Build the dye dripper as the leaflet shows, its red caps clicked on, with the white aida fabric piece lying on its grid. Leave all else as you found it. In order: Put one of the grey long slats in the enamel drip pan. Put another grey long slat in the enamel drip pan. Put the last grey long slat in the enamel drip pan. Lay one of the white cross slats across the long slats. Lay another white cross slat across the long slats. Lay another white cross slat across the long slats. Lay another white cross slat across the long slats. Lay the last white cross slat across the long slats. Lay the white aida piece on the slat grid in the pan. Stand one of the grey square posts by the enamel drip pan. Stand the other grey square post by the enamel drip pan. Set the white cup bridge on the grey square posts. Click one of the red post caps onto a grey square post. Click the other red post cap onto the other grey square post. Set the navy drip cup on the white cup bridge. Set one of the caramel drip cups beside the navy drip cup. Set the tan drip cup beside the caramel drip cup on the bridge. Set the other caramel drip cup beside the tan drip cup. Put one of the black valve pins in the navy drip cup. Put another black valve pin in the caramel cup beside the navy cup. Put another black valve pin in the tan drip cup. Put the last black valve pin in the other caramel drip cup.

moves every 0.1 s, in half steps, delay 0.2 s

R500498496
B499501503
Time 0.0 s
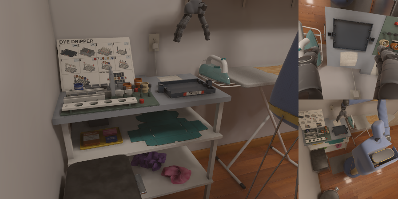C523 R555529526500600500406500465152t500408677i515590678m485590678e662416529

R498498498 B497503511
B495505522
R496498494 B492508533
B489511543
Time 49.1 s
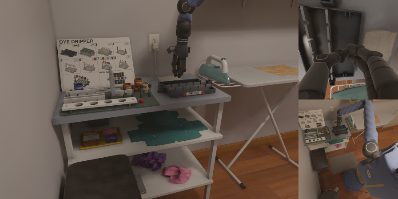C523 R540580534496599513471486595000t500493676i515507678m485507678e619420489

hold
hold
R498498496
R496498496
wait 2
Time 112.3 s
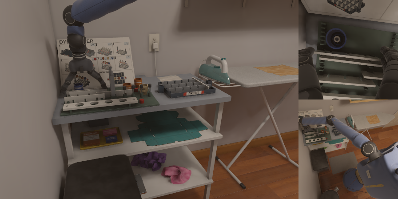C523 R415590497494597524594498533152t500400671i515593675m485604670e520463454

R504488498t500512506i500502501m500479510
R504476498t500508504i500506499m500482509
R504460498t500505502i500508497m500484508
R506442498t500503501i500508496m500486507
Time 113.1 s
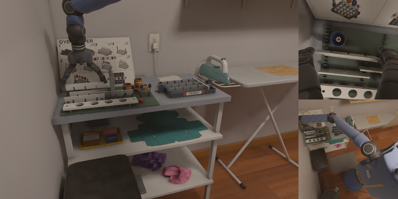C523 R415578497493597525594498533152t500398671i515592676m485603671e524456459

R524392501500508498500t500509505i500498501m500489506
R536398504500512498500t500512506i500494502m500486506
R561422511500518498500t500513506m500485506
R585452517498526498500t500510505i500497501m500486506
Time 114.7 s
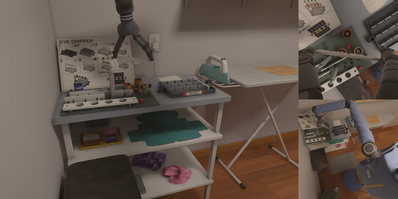C523 R480552510510597524594498466152t500400672i515591677m485604671e571423485

R605526520498530500500t500504502i500505498m500488506e541486508
R601526518498530500500t500503502i500505498m500489505e536486506
R603526520500530500500t500504502e534486504
R603526520500530500500i500502499m500491504e534488504
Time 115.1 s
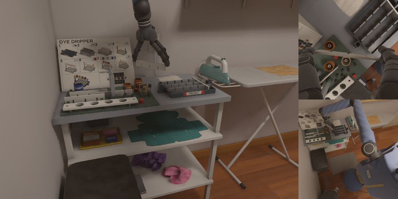C523 R503558515515597520584498446152t500399671i515592676m485603671e583417487

R603526520498530500500e534492504
R601526520498530500500t500508504i500499500m500491504e534496504
R603526520500530500500t500511506i500496502m500488506e534500504
R603526520500530500500t500515507i500493503m500485507e536502504
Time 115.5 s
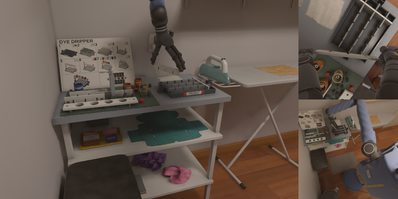C523 R525565519519597516569498428152t500397671i515595675m485602672e593413488

R599526520500530500500t500515507m500484507
R593526519500528500500t500511505i500497501m500484507
R579524513498524500500t500507503i500502499m500486506
R563524510498518500500t500505502i500504498m500487506e516516503
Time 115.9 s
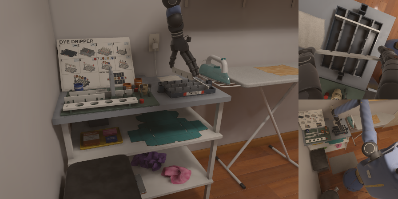C523 R547572524523597512551498414152t500400672i515590677m485604671e603411488

R545520507500512500500t500504502i500505498m500489506e508520504
R528514504502508500500t500504502i500505498m500490505e494516502
R512508499
Rm500491504
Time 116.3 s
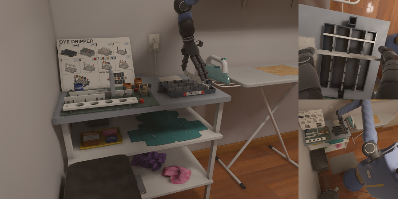C523 R561578527524597507538498408152t500399671i515592676m485603671e608412489

R500496496500500500500t500508504i500498501m500489505
Rt500510505i500497501m500488505
Rt500512506i500495502m500487506
Rm500486506
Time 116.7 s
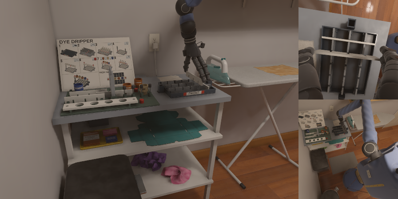C523 R563579527524597507536498407152t500398671i515595675m485602672e609412489

R498498498t500510505i500498501
R496498498t500506503i500502499m500488505
Rt500505502i500504498m500489505
Rt500504502m500490505
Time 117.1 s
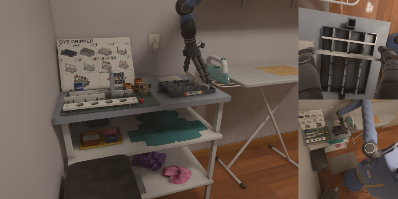C523 R562579527524597507537498407152t500399672i515591677m485603671e609413489

Rt500504502i500504499m500491505
hold
R500498498t500509504i500498501m500488505
R500502498t500514507i500493503m500485507
R500504498t500513506m500486506
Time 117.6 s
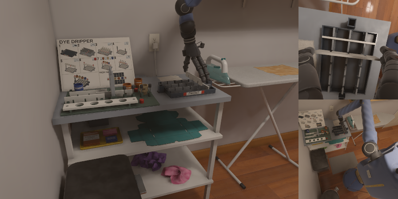C523 R562579527524597507537498407152t500398671i515596675m485603672e608413489

R500504498500500498500t500513506i500495502m500484507
R500504498t500509504i500499500m500485507
R500506498t500506503i500503499m500487506
R500508498t500504502i500505498m500488506
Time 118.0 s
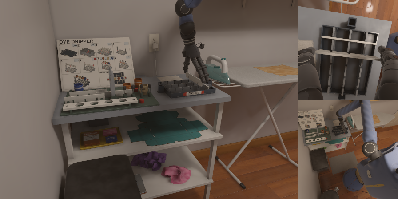C523 R562580527525597507537498407152t500400672i515590677m485604671e607413489

R500508498t500503502i500505498m500489505
R500508498i500504498m500490505
R500508496t500505502i500502499m500490505
R500508496
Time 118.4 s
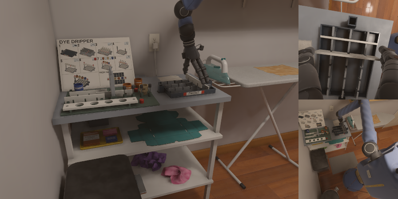C523 R562583527525597507536497407152t500398671i515593676m485603671e605415489

R502508498t500506503
R502508498t500508504i500498501m500489505
R502508498t500512506i500495502m500486506
R500508496t500514506i500494502m500485506
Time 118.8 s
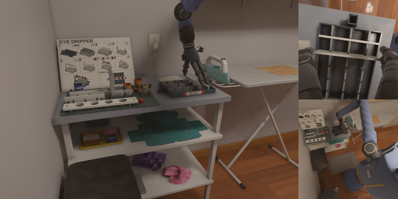C523 R562585527525597507537497407152t500398671i515595675m485603672e603416489

R500508496t500513506
R500508498t500509504i500499500m500486506
R500508498t500506503i500503499m500487506
R500506496t500504502i500505498m500488506
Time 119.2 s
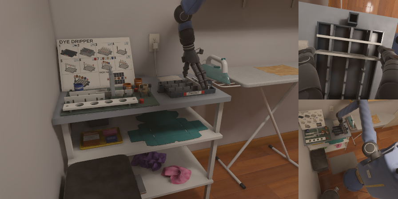C523 R562588527525597507537497407152t500400672i515590677m485603671e602417489

Rt500503502i500505498m500489505
R500498498i500504499m500490505
hold
Rt500509504i500498501m500490505
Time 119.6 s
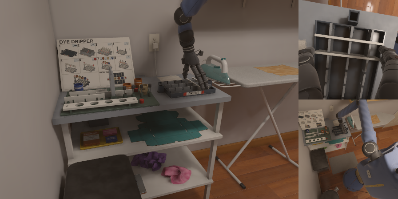C523 R562590527525597507537497407152t500398671i515594676m485603671e601418489

Rt500512506i500495502m500487506
Rt500507504i500497501m500492504
Rt500499500i500502499m500498501
Rt500497498i500505498m500501499
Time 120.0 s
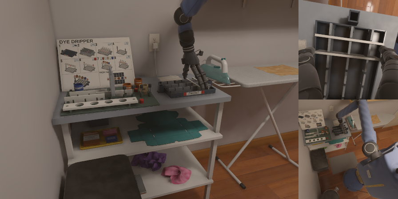C523 R562590527525597507537497407152t500399672i515593676m485603671e601418489

Rt500496497i500506497m500502498
Rt500496497i500506497m500503497
Rt500496497i500505497m500504497
Rt500499499i500505497m500501500
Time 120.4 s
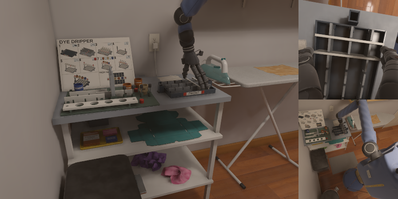C523 R562590527525597507537497407152t500395669i515597674m485604670e601418489

Rt500501500m500498501
Rt500502501
Rt500502501m500497501
R500492498
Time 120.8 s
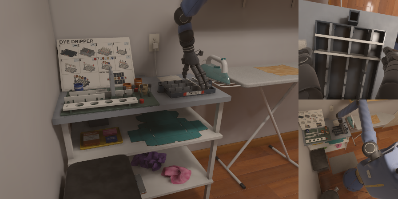C523 R562590527525597507537497407152t500394668i515603671m485605669e601418489

R500480498m500499501e500502500
R502468496e506496500
R502460496e508492500
R500460496e508492500
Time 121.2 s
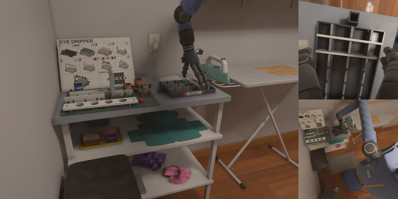C523 R562587527525597507537498407152t500395669i515603671m485603670e602417489

R502470498
R500482498
hold
hold
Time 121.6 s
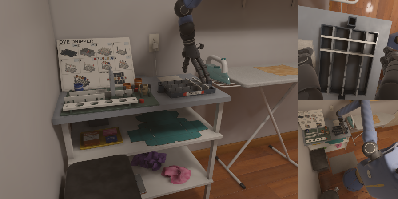C523 R562580527525597507537498407152t500395669i515603671m485603671e606414489

R500496498
Rt500502502i500498501m500499501
Rt500505504i500495503m500495503
Rt500509506i500491506m500491506
Rt500511506i500489506m500489506
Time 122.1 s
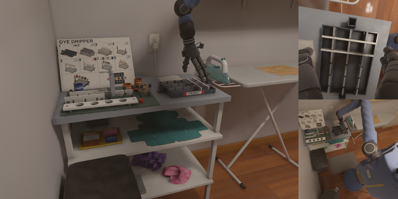C523 R562580527525597507537497407152t500396669i515603671m485603671e607413489

hold
hold
Ri500498501m500498501
hold
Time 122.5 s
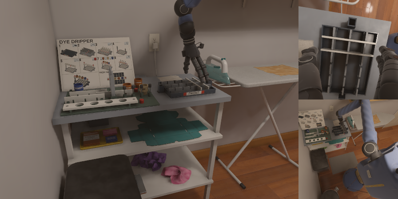C523 R562580527525597507537498407152t500406676i515593677m485593677e607413489

Rt500503501i500496501m500496501
R490488493498500500500t500511500i500488500m500488500
R473478488t500512500i500488500m500487500
R455472481498502502500t500510499i500489499m500489499
R438472474496502504500t500508500i500489500m500489500e476514501
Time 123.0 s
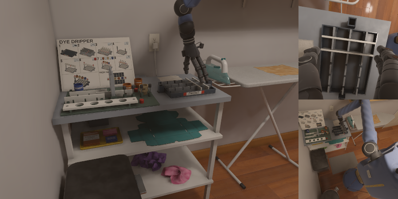C523 R561579527525597507537497407151t500412677i515586679m485586678e606413489

R420470469494502504500t500506500i500488500m500488500e466524502
R408470463494504502500t500506500i500488500m500487500e452526501
R402472462496504502500t500506500i500488500m500488500e444524499
R400472462494504504500t500507500i500488500m500488500e440524497
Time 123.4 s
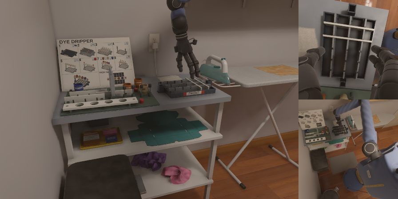C523 R548573522522597504536495407123t500425677i515570678m485570678e604414489

R400472460494502504500t500508499i500488500m500488500e442526497
R402470462494502504500t500509499i500488500m500488500e444532497
R402470462494504504500t500509500i500488500m500488500
R404472461494504504500t500510500i500488500m500488500
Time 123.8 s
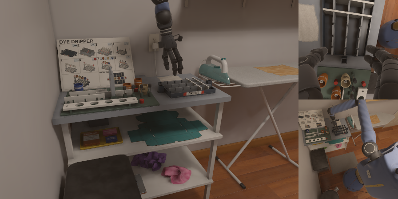C523 R526568514520598499533493406100t500433677i515556678m485555678e595418489

R404472461494502504500t500510500i500488500m500488500
R402472462494502504500t500510500i500488500m500488500
R404472461496504504500t500512500i500488500m500488500
R402470462496504504500t500512500i500488500m500488500e431536486
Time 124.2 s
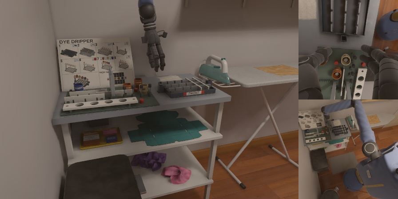C523 R504562506516598495532490406074t500445676i515542678m485541678e584422488

R404470461494502504500t500512500i500488500m500488500
R404470461494502504500t500512500i500488500m500488500
R404472461494502504500t500512500i500489500m500490500
R404472461494504504500t500512500i500495500m500495500
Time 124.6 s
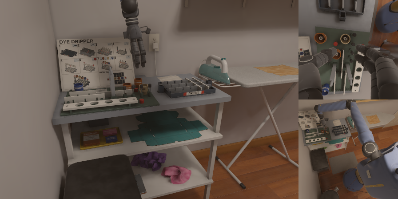C523 R482556498513599490530487405046t500459677i515528678m485527678e571428485

R404474461494504504500t500512500i500496500m500496500
R404482461496502506500t500512500
R408506463496502504500t500503499i500495499m500496499
R416532465496502504500t500501500i500499500m500499500
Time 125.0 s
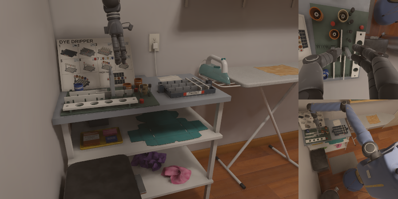C523 R460550490510598485528483405022t500473677i515519678m485518678e555434479

R428560470496502504500t500503499i500498499m500498499
R441578477498502504500t500510497i500494498m500494498e417546443
R451586481498502504500t500503500i500501500m500501500e420548440
R457582480498502504500t500503499i500498499m500498499
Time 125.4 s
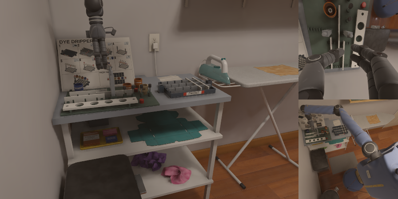C523 R441557483508598481527480406015t500478676i515516678m485516678e537442470

R465572484t500497502i500504501m500504501
R475560489500500504500
R486542493
R494528494
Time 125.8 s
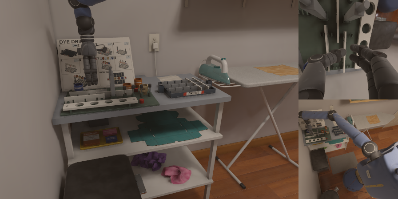C523 R430575479506598479526478406008t500483675i515514677m485514677e522452459

R500512496
R504502498
hold
hold
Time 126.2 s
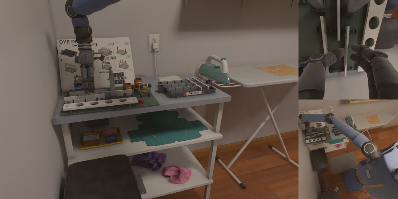C523 R427583478505598479526478406012t500482676i515516678m485516678e518457454

hold
hold
hold
hold
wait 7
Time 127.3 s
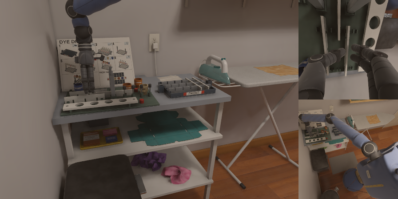C523 R427583478505598479526479406012t500482676i515516678m485517678e518457454

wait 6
R510502495500502500500
R512510495
R510518495
R506520496
R506514496
R506508496
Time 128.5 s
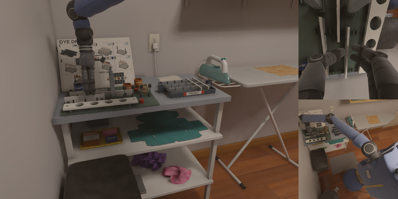C523 R428586478505598479526479406012t500482676i515516678m485517678e518458454

R506502498
hold
hold
hold
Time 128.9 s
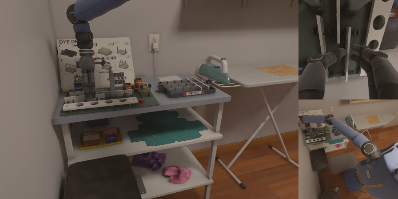C523 R428589478505598479525478406012t500482676i515516678m485517678e517460453

Rt500505500i500496500m500496500
hold
Rt500505500
Rt500505500i500496500m500496500
Rt500499500i500496500m500496500
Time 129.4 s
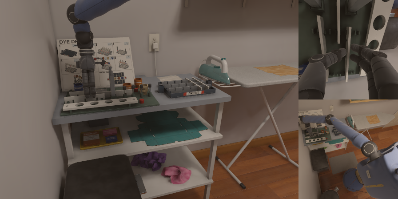C523 R428589478505598479525479406006t500485677i515514678m485514678e517460453

Rt500503499i500499500m500499500
Rt500509496i500495498m500495498
Rt500516493i500491496m500491496
Rt500516492i500489495m500489495
